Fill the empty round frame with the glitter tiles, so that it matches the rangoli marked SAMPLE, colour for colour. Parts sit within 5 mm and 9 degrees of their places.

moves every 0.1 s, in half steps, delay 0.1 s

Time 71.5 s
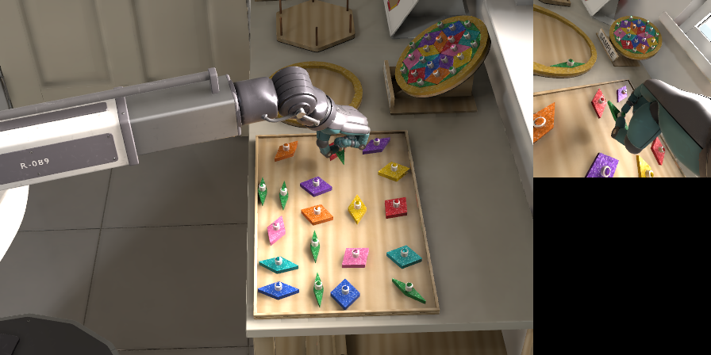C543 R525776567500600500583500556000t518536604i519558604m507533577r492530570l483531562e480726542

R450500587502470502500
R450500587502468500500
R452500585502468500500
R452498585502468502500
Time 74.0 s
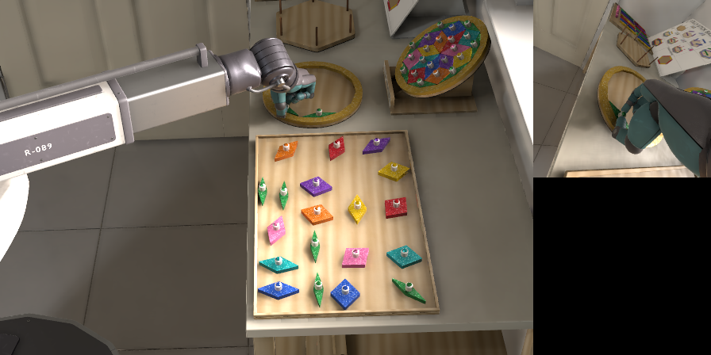C543 R502784607500600500537500593000t518536603i519559604m507533577r492530570l483531562e473732570

Rt500500501i500499500r500500501l501500500
R500498498t500499500i500501500r499500500l499500500
Rr500500499l499500500
Rt500499500i500501500r500500499l500500501
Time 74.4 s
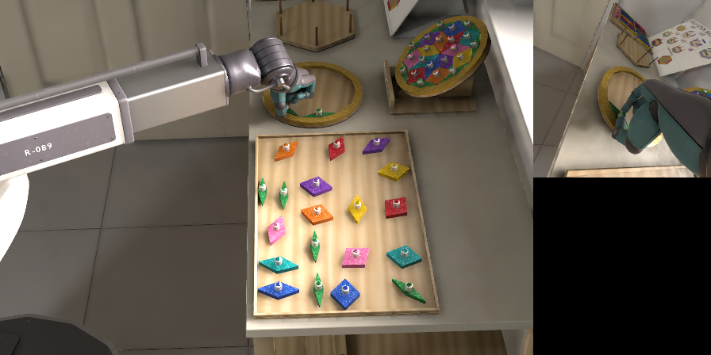C543 R502784607500600500537500593000t517535604i519560604m507533577r491530571l483530562e473732570

Rt500498500i499501500l501500500
Rt500494501i499505501m500500501r500500501l501500501
R502496498t500494500i499506501m500501503r500501503l500501502
R502484498t500496500m500501505l500501505
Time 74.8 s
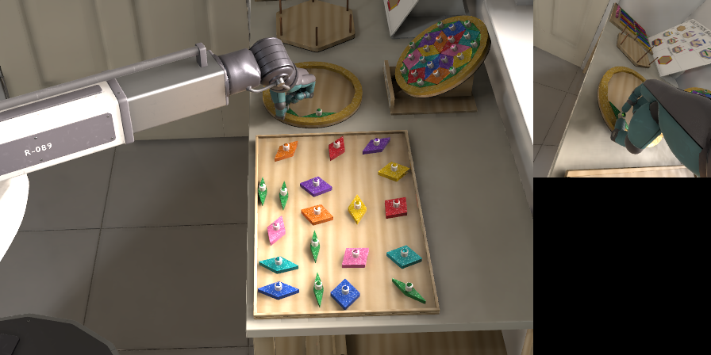C543 R502784607500600500537500593002t517531604i518563605m507533578r492530571l483530562e473732570

R500472496m500501505r500501503
R498472488m500501505r500501503l500501504
R497478476r500501503l500501504
R493488456m500501503l500501502
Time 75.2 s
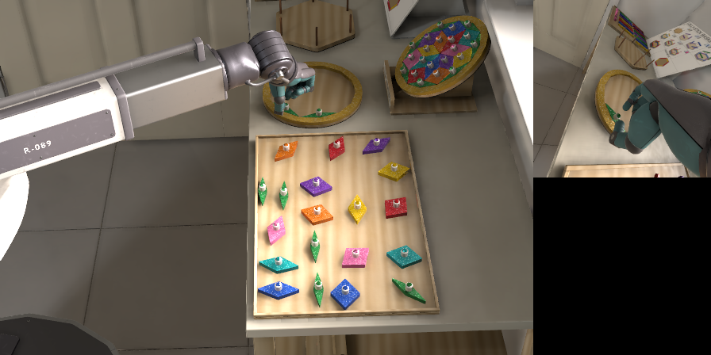C543 R502779606500600500537500593007t517529604i518567605m507535584r492531575l482531567e472728569

R486494434m499501502r500500502l500501502
R482498408l500501502
R479500392m500501501
R479500384m500501501
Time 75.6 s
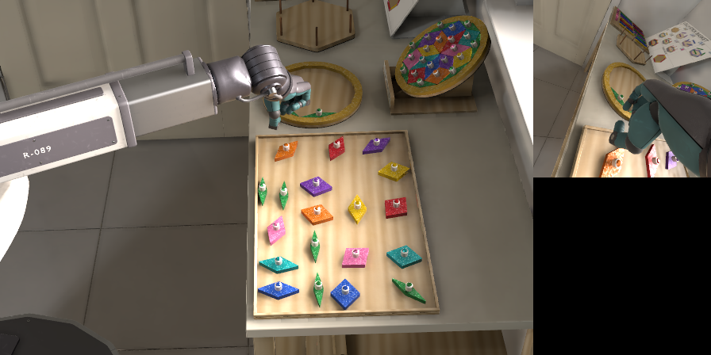C543 R498778591500600500537500593007t517529604i518567605m506535586r492532578l482533569e469727558

R477500385l500500501
R477500385
R477502387
R481508396
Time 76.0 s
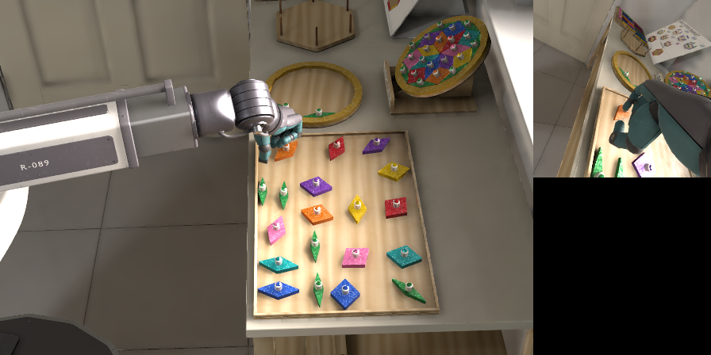C543 R493778567500600501537499593008t517529604i518567605m506536587r492532578l482533570e463727537

R484514412
R488514438
R493510460
hold
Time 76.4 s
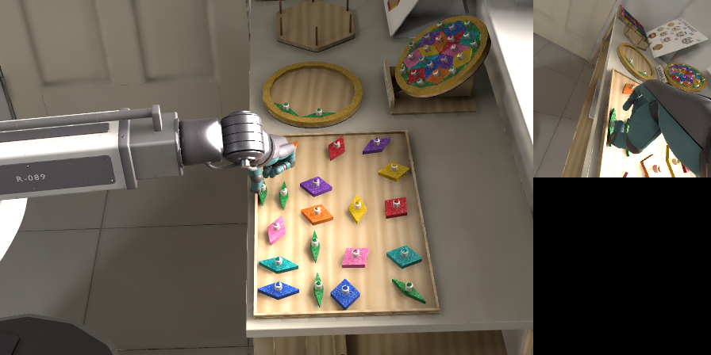C543 R490780551500600501537499593008t517529604i518567605m506536587r492532578l482533570e458729523

R500502492
R502500498
hold
hold
R500500498
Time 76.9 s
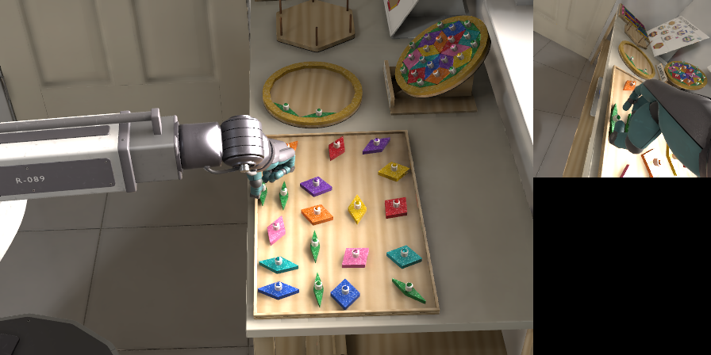C543 R490780550500600500537500593008t517529604i518567605m506536587r492532578l482533570e458729521

R500506498t500504500i500496500
R500516498t500505500i501495499
R500520498i501495499
R500516498i501495499
R502510498i500495499
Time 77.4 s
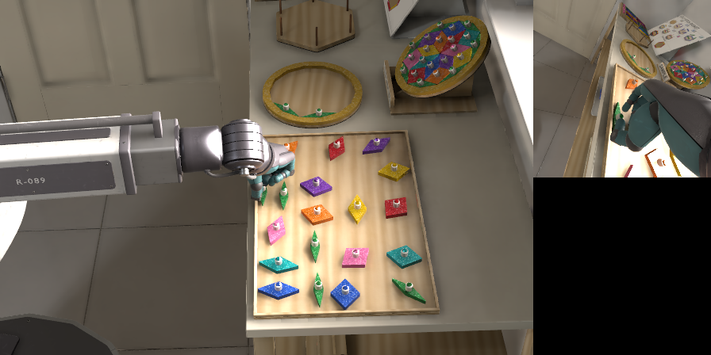C543 R489783550500600500537500593001t517533604i518563605m506536587r492532578l482533570e458732521

Rt500501500i500495499
Rt500503500i501495499
Rt500500499i500499499m500500499r500500499
Rt500501498i500499499m500499496r500499496l501499497
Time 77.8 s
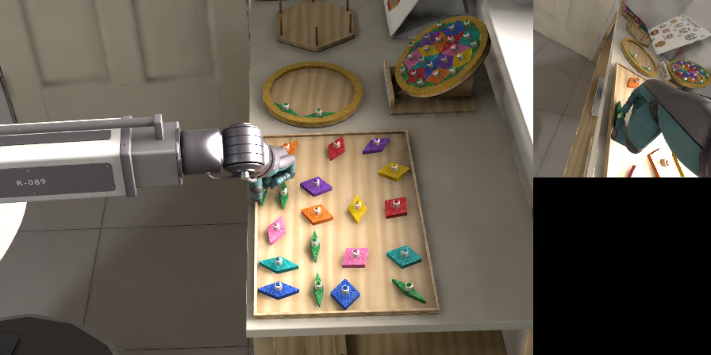C543 R490784550500600500537500593000t517534605i519558604m506536587r492532578l482533570e458733521

Rt501503498i501497498m500498496l501499496
R500500498m500498496r500499496
R500492498m500498496r500499496l501499496
R500478498t500502499m500499496r500499496
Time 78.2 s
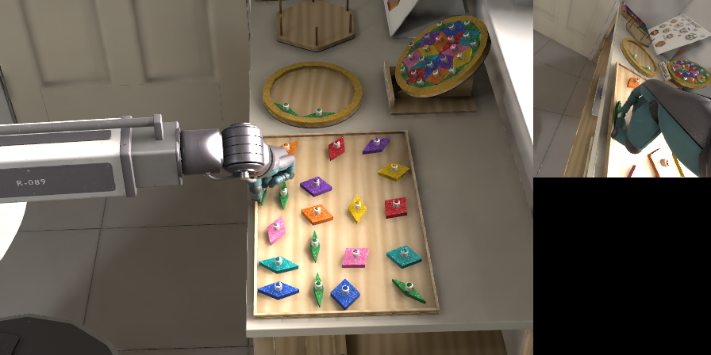C543 R489784550500600500537500593000t518535604i520558604m506534582r492531575l482531566e458733521

R500468502m500499496r500499496l501500497
R502466510i500496498m500500497r500499496
R505470528
R505480548500502500500
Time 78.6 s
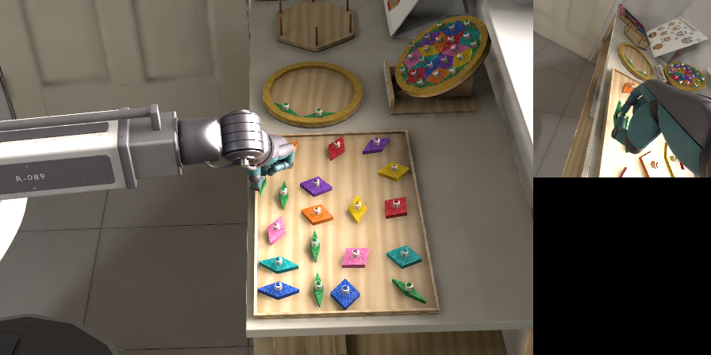C543 R490778551500600500537500593000t518536604i519558604m506534578r492529570l483531562e458728522

R508490570500504500500
R510496588
R510500598502502500500
R510500602502504500500
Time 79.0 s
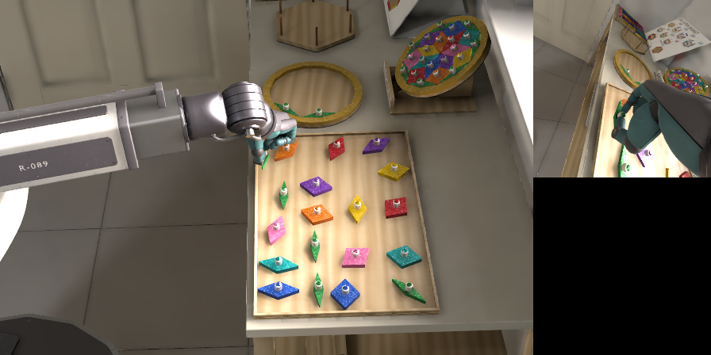C543 R491776567500600499538501592000t518536604i519558604m506534577r492529570l483531562e460726534

R510500602
R511498604502504500500
R510500602
R511500604502504498500
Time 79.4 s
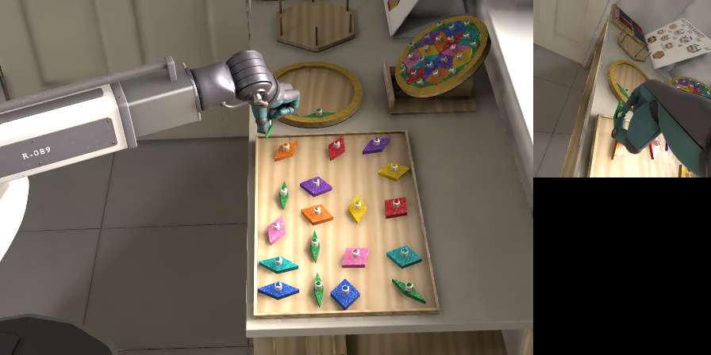C543 R493776589499600499541501591000t518536604i519558604m506534577r492529570l483531562e462726552

R510500602
R508498602502502500500
R508502596502502500500
R510506584502504500500
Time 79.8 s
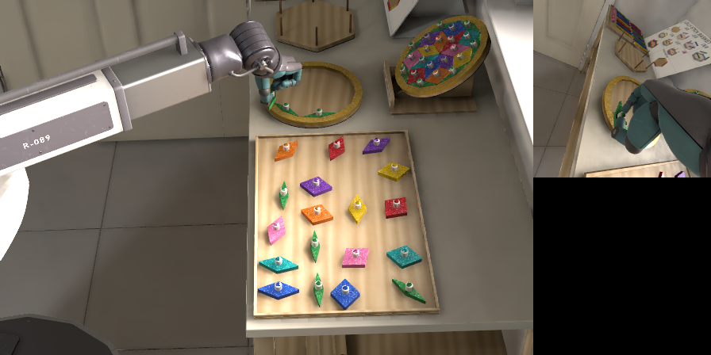C543 R495776611499600499542501591000t518536604i519558604m506534577r492529570l483531562e465725571

R508508564
R505508542502502498500
R503506522
hold
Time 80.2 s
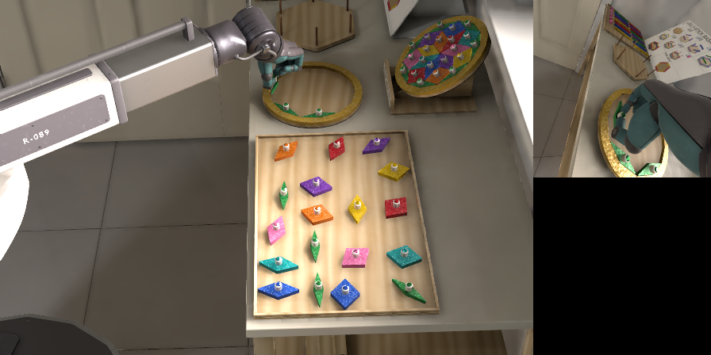C543 R497778624500600499544500590000t518536604i519558604m506534577r492529570l483531562e467727584

hold
hold
R502510498500492500500
R502520496500482500500
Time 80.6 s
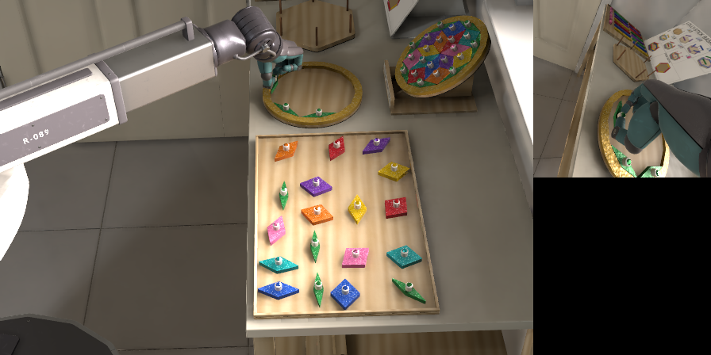C543 R497778624500600500544500590000t518536604i519558604m506534577r492529570l483531562e466727585

R502522496
R500518496
R500514498
R500510498
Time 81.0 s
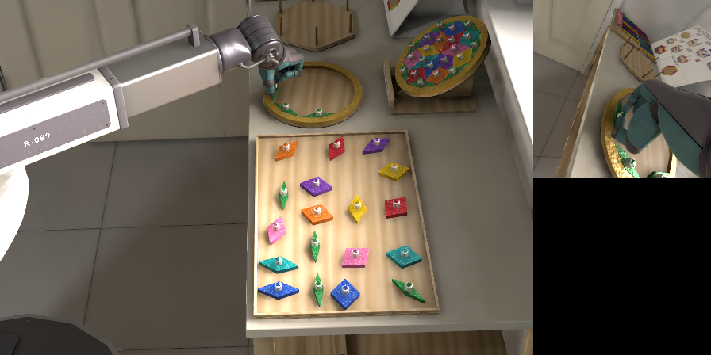C543 R497783624500600500537500593000t518536604i519558604m506534577r492529570l483531562e468731584

R498506498
R496504498
hold
hold
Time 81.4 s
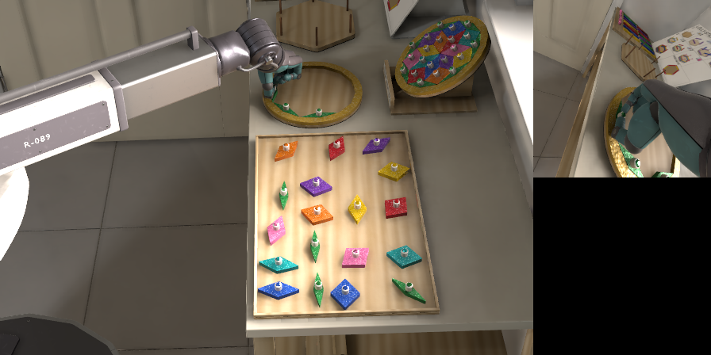C543 R496784624500600500537500593000t518536604i519558604m506534577r492529570l483531562e468732584

hold
Rt499501499i500498499r500500499
R502498500t501500500i500500499r500500499
Rt500499500i500501500r499500500
R500498498r499500500
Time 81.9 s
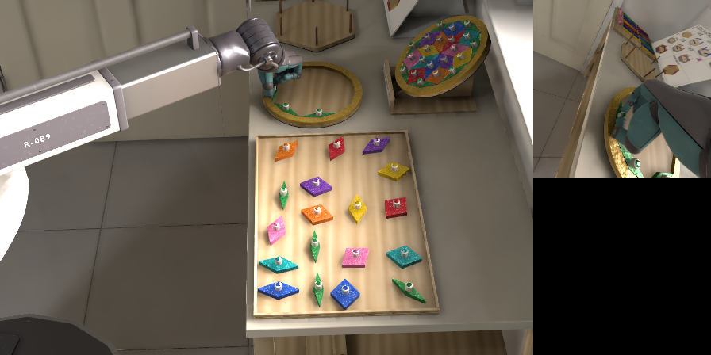C543 R496784624500600500537500593000t518535604i519559604m506534577r492529570l483531562e468732584

Rt500498500i500501500r500500499
Rt500498500r501500500
Rt500494500i499505501
R502496498t500494500i499507501m500501504r500501503l500500502
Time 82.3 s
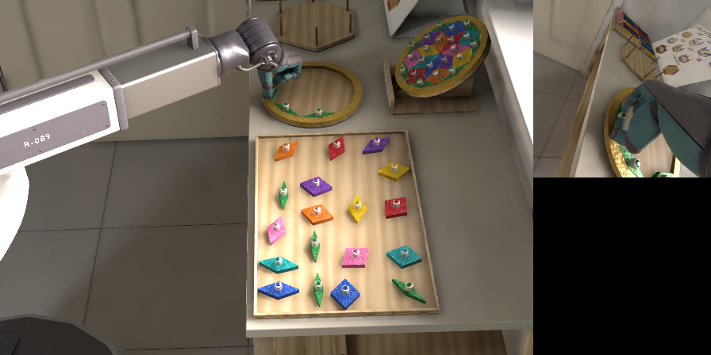C543 R496784624500600500537500593000t518533604i519560604m506534577r492529570l483531562e468732584

R502484498t499497500i499505501m500501506l499501504
R502472496m500502507r499502504l499501504
R502470490m500501505r499501503l499501504
R501476478m500501503r499501503
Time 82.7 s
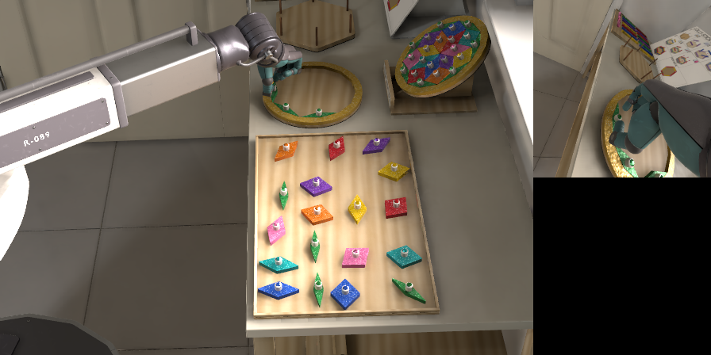C543 R496780624500600500537500593006t517529604i518566605m506535584r492531574l482532566e468730584

R503488456m500501502l500501502
R504496436r500500502l500500502
R506498414500498502500m500501501
R506500398
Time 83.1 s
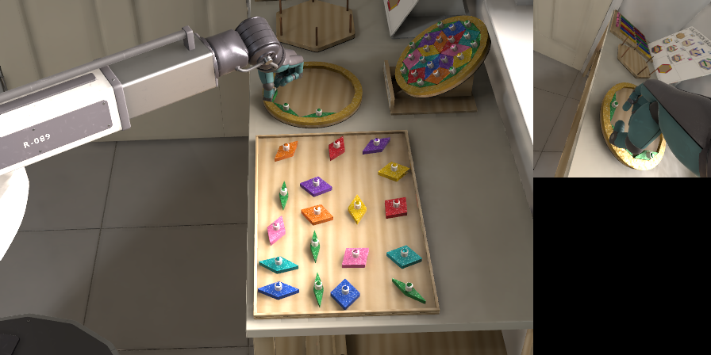C543 R497778614500600500537500593007t517529604i518566605m506536586r491531577l481532569e468727577

R505500390500500500500l501500502
R505500388
R507500388
R507500390
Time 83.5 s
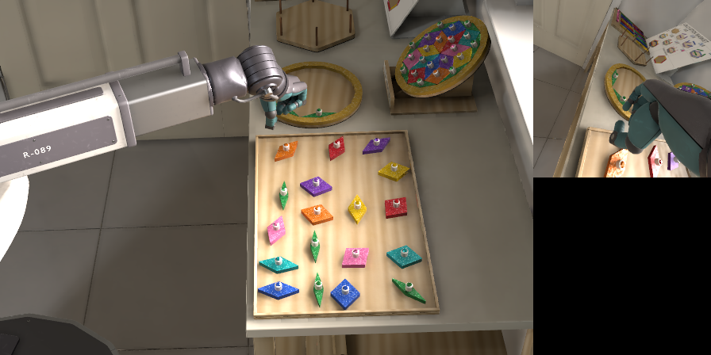C543 R497778591500600501537499593007t517529604i518566605m506536586r491531578l482532570e467727558

R507500390
R507500390
R507500390
R507500392
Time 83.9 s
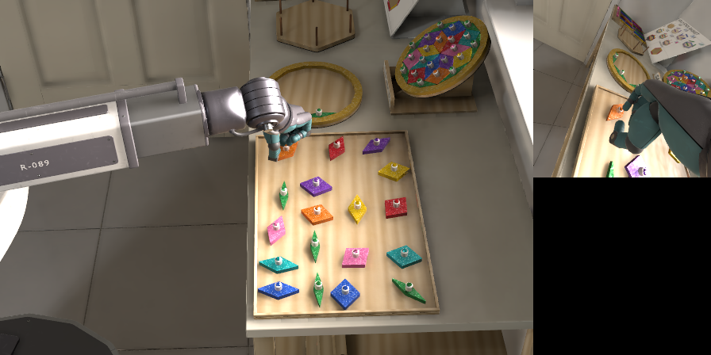C543 R498778568500600501537499593007t517529604i518566605m506536586r491531578l482532570e467727538

R506508404
R504514418
R505514442
R503510462
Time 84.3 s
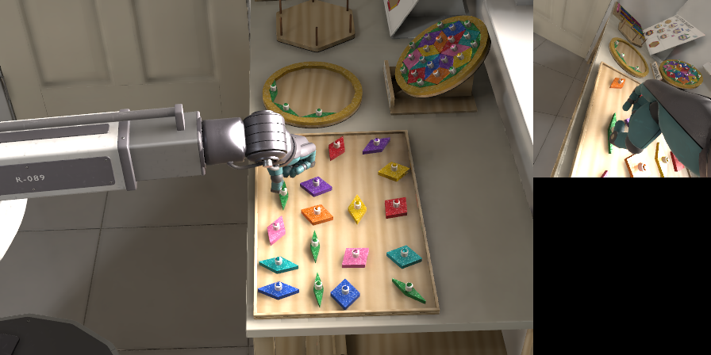C543 R499779549500600501537499593007t517529604i518566605m506536586r491531578l482532570e467729522

R502504482
hold
R500500498
hold
hold
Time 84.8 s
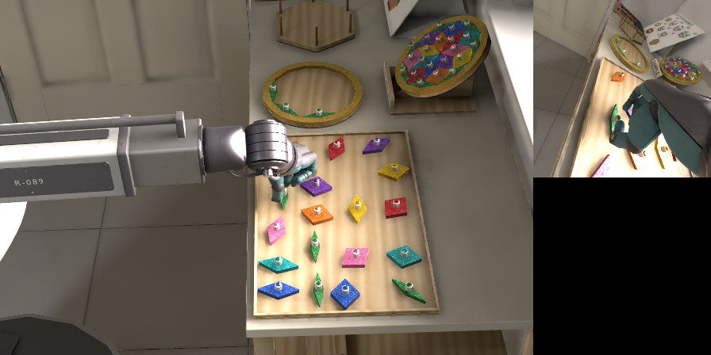C543 R499780546500600500537500593007t517529604i518566605m506536586r491531578l482532570e468730518

hold
R502510498t500504499i500496499
R502520500t500505500i501495499
R502520500i501495499
R502514498i501495499
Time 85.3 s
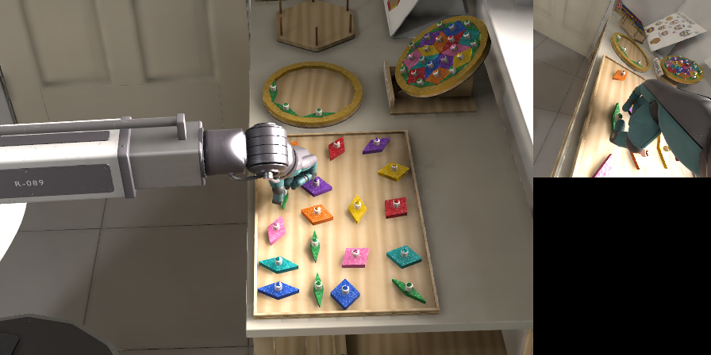C543 R499783546500600500537500593003t517532604i518563605m506536586r491531578l482532570e468731518

Rt500502500i500495499
Ri500495499
Rt500500499i500499500
Rt500501498i500498498m500499498r500499498l500500499
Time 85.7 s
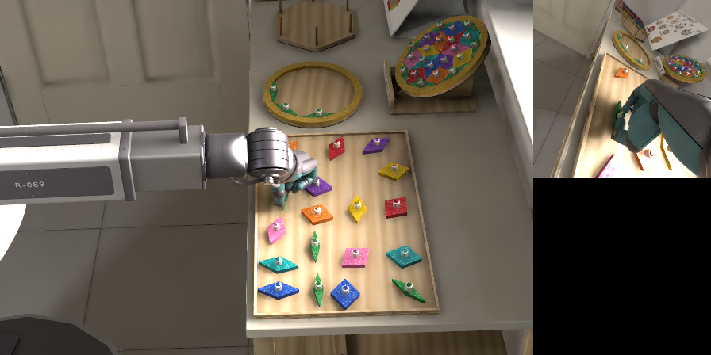C543 R499784546500600500537500593000t517534604i519558604m506536586r491531578l482532570e468733518

Rm500498496r500499496l501499497
Rt501503499i501497499m500498496l501499496
R500498498m500498496r500499496l502499496
R500486498m500498496r500499496l501500497
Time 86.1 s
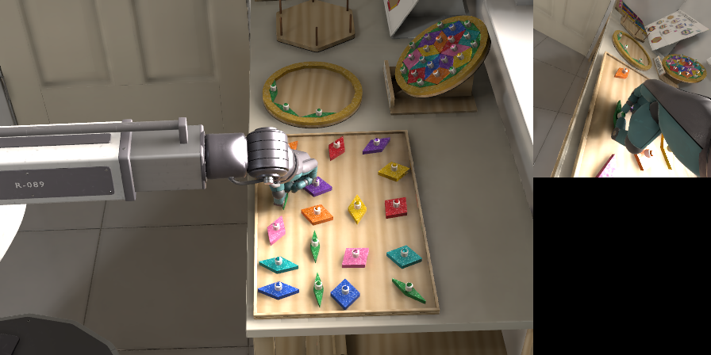C543 R499784546500600500537500593000t517535603i519558603m507535583r491530576l482531567e468733518

R500472500t500502499i500497498m500499496r500499496l501500497
R502466508500504500500
R502466520500510500500m500500497r500500496
R503476540500520500500
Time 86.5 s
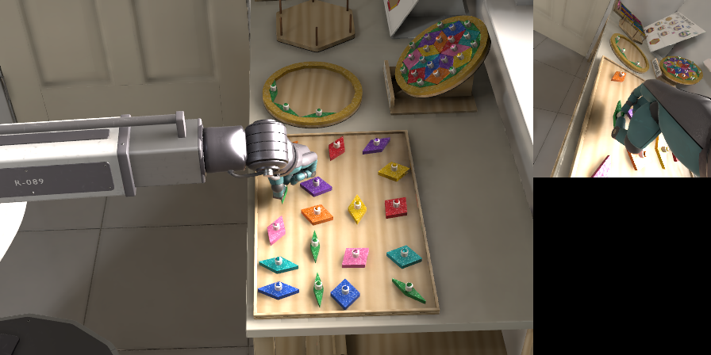C543 R499780547500600500538500593000t518536604i519558604m507533579r492529572l483531563e468729519

R504486562500526500500
R506494586500528500500
R506498602502530500500
R507500608502530500500
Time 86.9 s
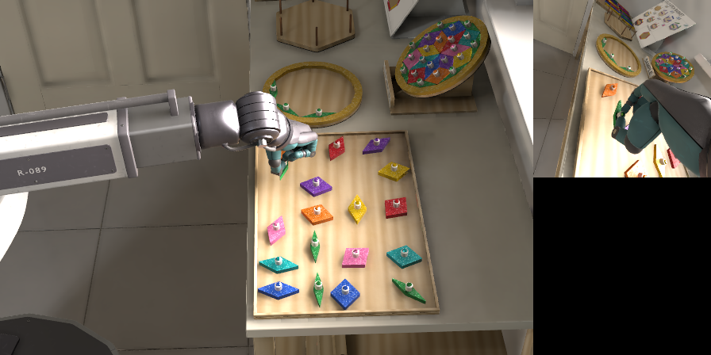C543 R500776560500600499553501585000t518536604i519558604m507533577r492530570l483531562e465726531

R507498610502530500500
R507498610502530498500
R507500610500530498500
R507500610500530498500
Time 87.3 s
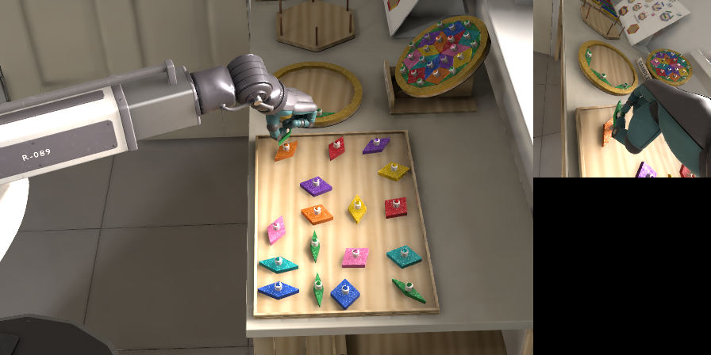C543 R502776583499600500570501571000t518536604i519558604m507533577r492530570l483531562e462726553

R509500610502530500500
R509498612502530500500
R507500610502530500500
R507498610500530498500
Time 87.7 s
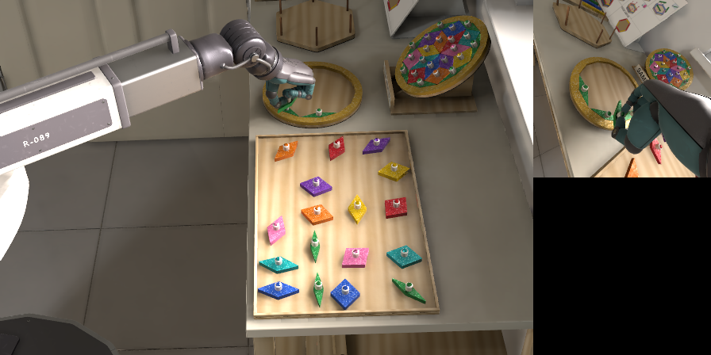C543 R504776606499600500584501554000t518536604i519558604m507533577r492530570l483531562e461726576

R507500608500528498500
R506502596502528498500
R506508578502528500500
R505508556502524500500
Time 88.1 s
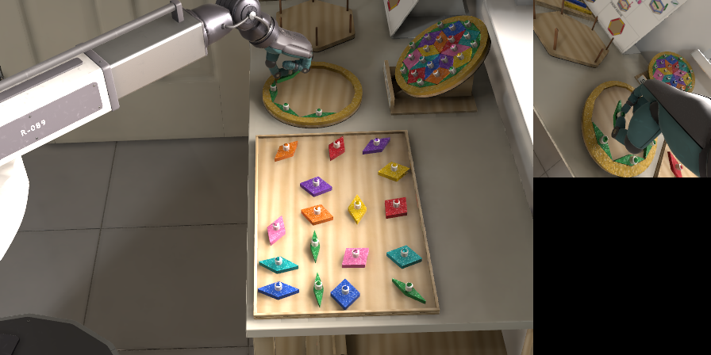C543 R505777629500600500594500535000t518536604i519558604m507533577r492530570l483531562e461726600

R503508536500518500500
R500504516500510498500
hold
hold
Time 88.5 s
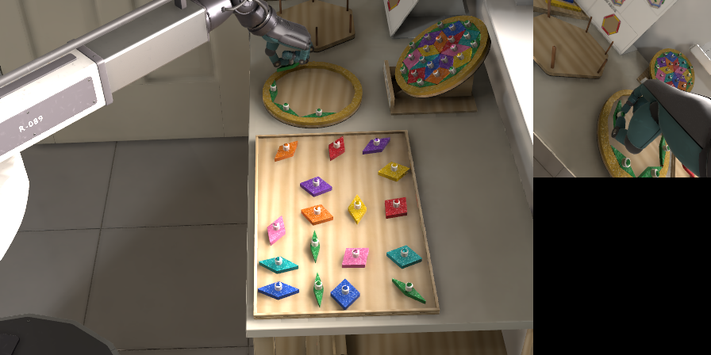C543 R506778638500600500598500522000t518536604i519558604m507533577r492530570l483531562e461727612

Rt499501499i501496498r500500498
R502500498
R500510496500494500500
R500518496500490502500
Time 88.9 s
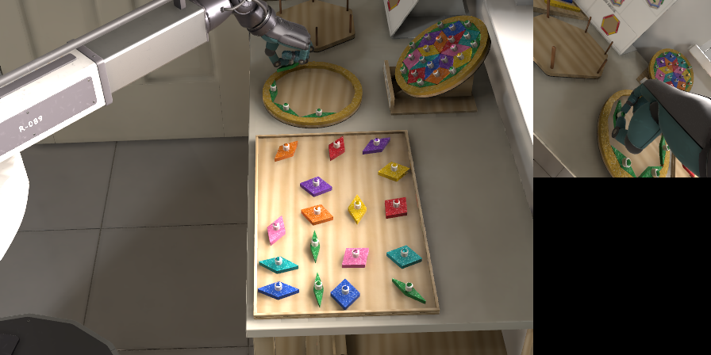C543 R506778638500600500598500522000t518536604i519558604m507533577r492530570l483531562e460728612

R500520496
R502518496
R500514498
R500510500
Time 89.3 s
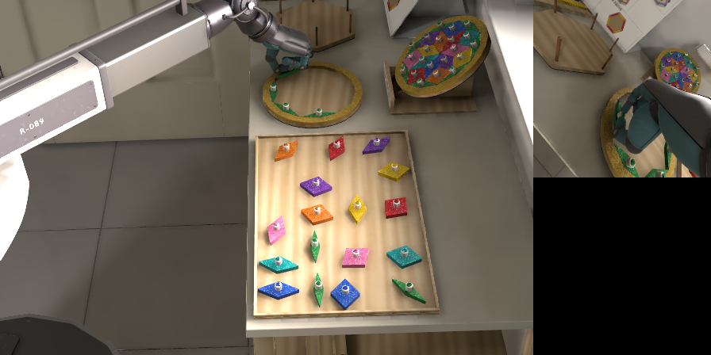C543 R505782637500600500596501526000t517536604i519558604m507533577r492530570l483531562e461731610

R500506502
R500504502
hold
hold
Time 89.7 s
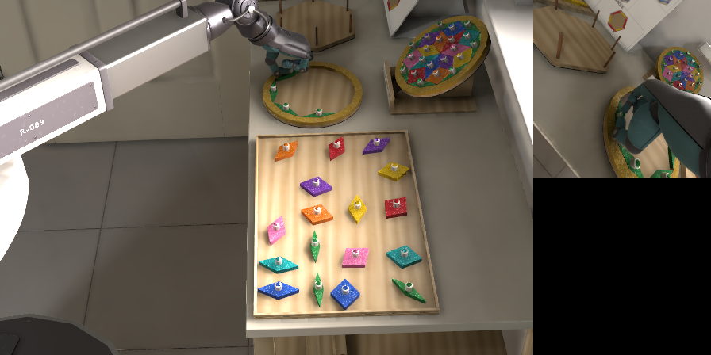C543 R505784638500600500597500526000t517536604i519558604m507533577r492530570l483531562e461732611

R500498498t500500499i501497498
Rt500500499i500499500r500500499
Rt500499500i500501500r500499500l501500500
Rr499500500l499500500
